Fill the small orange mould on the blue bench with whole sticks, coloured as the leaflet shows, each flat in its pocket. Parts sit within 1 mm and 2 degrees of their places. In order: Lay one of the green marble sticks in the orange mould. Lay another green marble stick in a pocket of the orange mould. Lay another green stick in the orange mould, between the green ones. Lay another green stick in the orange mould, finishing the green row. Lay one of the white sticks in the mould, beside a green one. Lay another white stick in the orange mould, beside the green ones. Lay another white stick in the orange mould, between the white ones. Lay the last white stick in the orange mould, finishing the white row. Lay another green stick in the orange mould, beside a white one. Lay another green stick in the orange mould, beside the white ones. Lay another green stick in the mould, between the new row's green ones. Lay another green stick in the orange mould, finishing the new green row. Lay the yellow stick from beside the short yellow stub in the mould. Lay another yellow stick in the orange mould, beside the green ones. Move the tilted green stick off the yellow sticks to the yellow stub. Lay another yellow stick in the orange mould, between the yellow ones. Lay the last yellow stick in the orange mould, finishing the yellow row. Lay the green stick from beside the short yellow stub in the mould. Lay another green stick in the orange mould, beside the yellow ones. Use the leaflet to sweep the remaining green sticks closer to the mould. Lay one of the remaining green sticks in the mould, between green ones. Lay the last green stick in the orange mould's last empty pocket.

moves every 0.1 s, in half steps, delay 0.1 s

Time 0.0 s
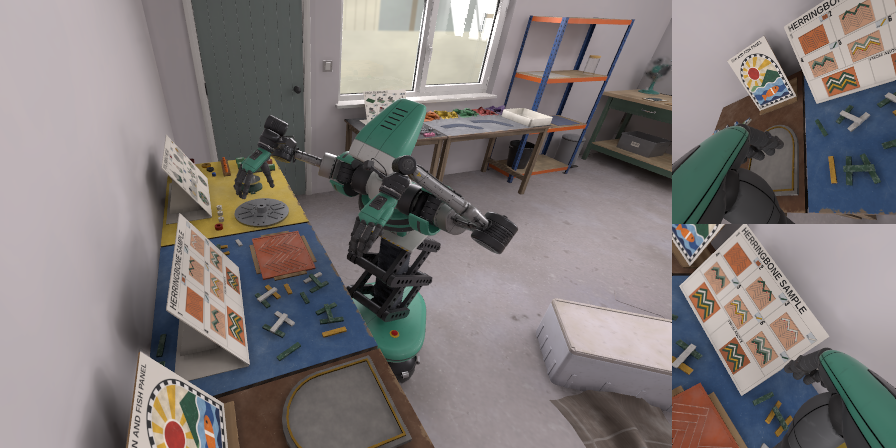C533 R440637505500600501429501429096t515488623i521606624m504606625r487607622l472604602e451634594 L528636435500600500570500571096t515512623i521394624m504394625r487393622l472396602e618632443

hold
Rm500498500
Ri498500500m500481499r500489501l500498501
Ri496500500m500456485r500458494l502476507
Ri495500500m502445462r502437467l506446496
Rm502459456r503449447l507439468
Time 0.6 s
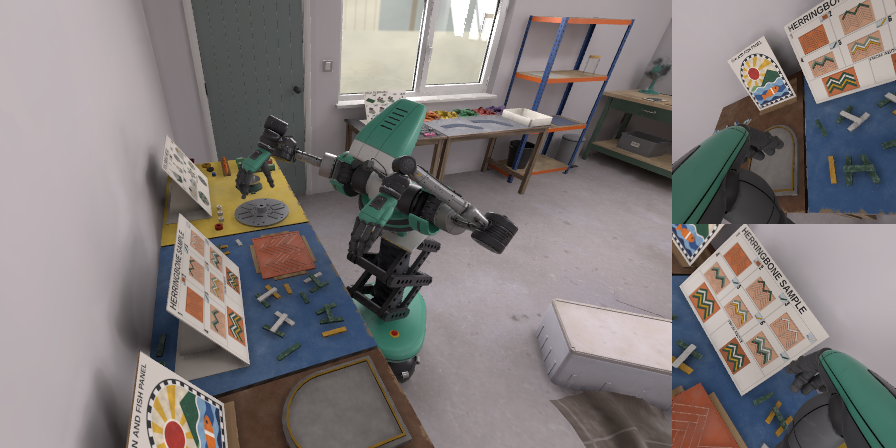C533 R440637505500600501429501429086t515488623i518605624m504572617r487577620l473589608e451634594 L528636435500600500570500571096t515512623i521394624m504394625r487393622l472396602e618632443

Ri498500500m502482469r502477457l505461455
Rl501489465
Rm500499494r500500496l500500486
Rm500500495r500500498l501500496
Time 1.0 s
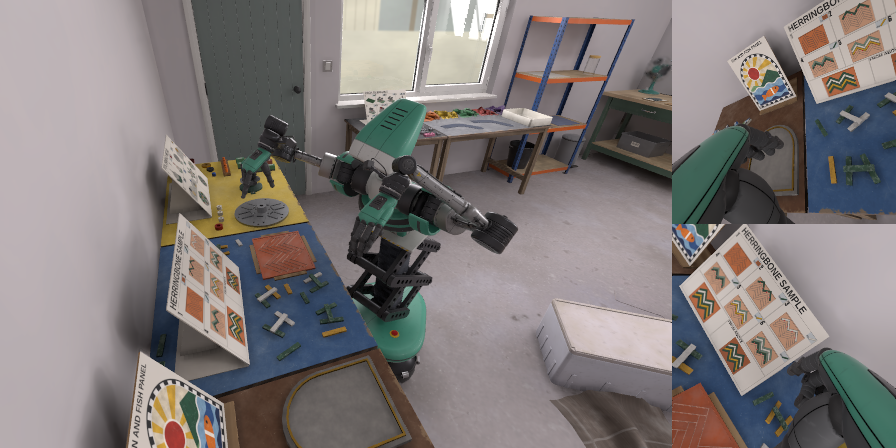C533 R440637505500600501429501429071t515488623i516605624m506543578r490539571l478538564e451634594 L528636435500600500570500571096t515512623i521394624m504394625r487393622l472396602e618632443

R502500499r500500498l501500498
R506504494498500496500m500500499r500500498l501500498
R512512489496500489500r500500498
R522520481491502480500r500500498l500500499e499504503
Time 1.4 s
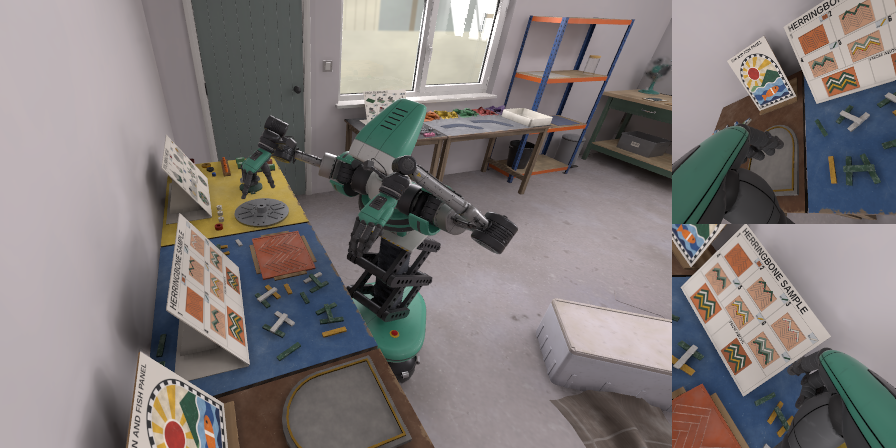C533 R441638504502600500429501429071t515488623i515605624m506543574r490539568l479538561e451634594 L528636435500600500570500571096t515512623i521394624m504394625r487393622l472396602e618632442

R531526474489504472500e499504503
R542532468487504464500r500501499l500501499e499504503 L501498502
R551538460484506454500r500501499e496512502
R561538457483512443500e497516504
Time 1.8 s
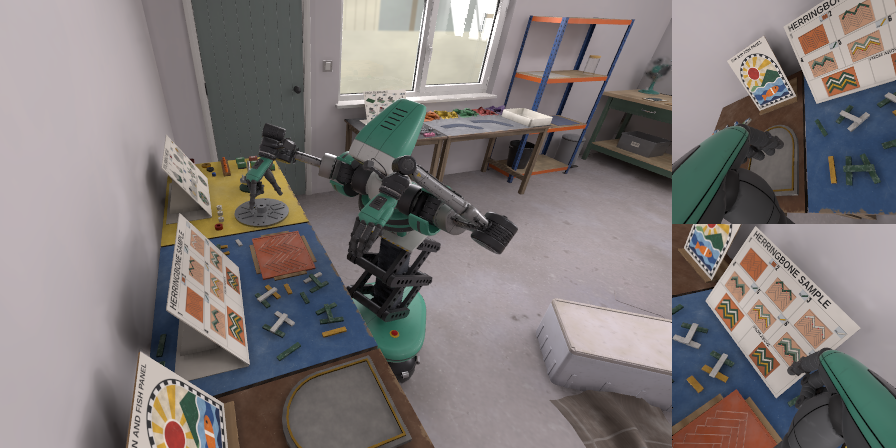C533 R449644498524597492429512431071t515488623i515605624m506543575r490540567l479539560e450635594 L528636435500600500570500571096t515512623i521394624m504394625r487393622l472396602e617633442

R568536458484516433500e495516503
R573532455487522423500e495518503
R575524454489528410500e496518505
R571516454495536400500e496520505
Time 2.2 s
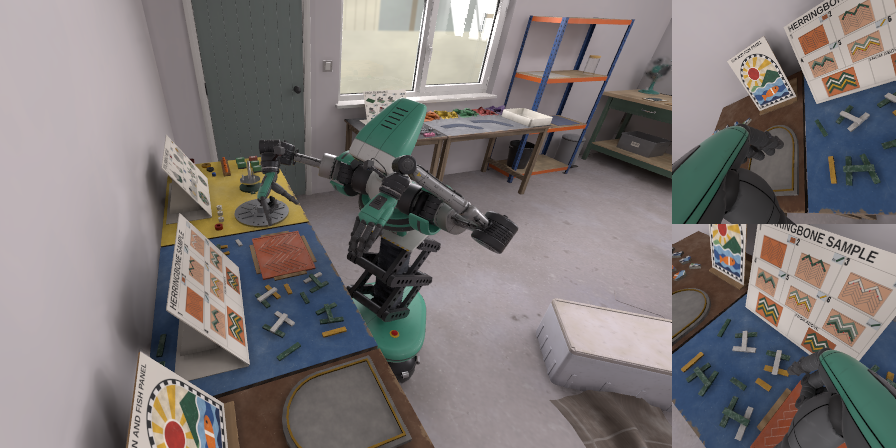C533 R467650487570567475435545439071t515488623i515606624m506543575r490540566l479539560e449639595 L528636435500600500570500571096t515512623i521394624m504394625r487393622l472396602e618632442

R561504453501542390500e497518506
R546498454508550382500e497520506
R527488453513556374500e497524511
R506470453519558369500e498520513
